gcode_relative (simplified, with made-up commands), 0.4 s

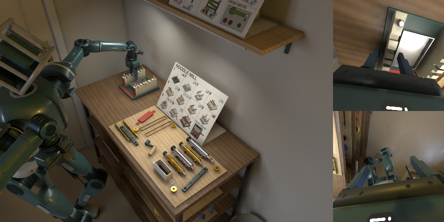R 281 -266 1114, -1 0 -100, -26 -97 0, 110. L 277 710 871, 0 0 -100, 71 -71 0, 50. Base. Camera 719 -757 1854, -11 75 -65, 99 14 0

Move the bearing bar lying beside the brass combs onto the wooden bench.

T2 G91 G1 X0.0 Y0.0 Z13.0
